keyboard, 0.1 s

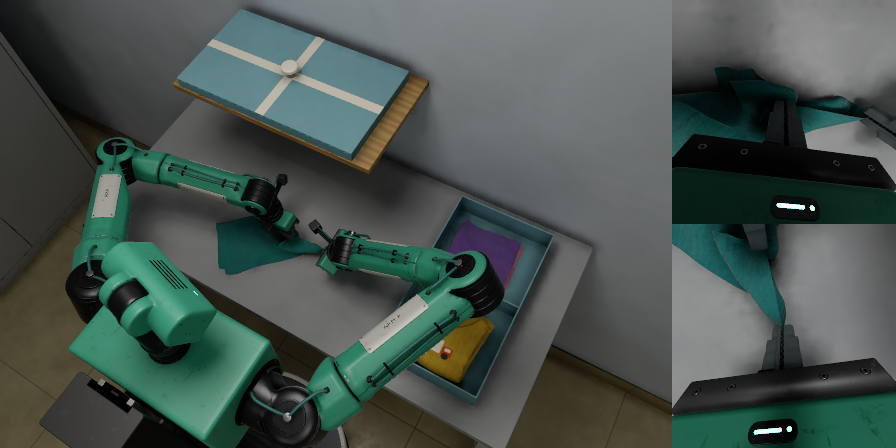R -134 1417 740, -31 83 46, 56 -23 80, 2. L -242 1419 800, 21 98 2, 84 -17 -52, 2. Base. Camera 1452, -7 86 50, 100 8 0

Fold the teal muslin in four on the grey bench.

R> d4 f4 s2 x2 L> d3 f4 s2 x2
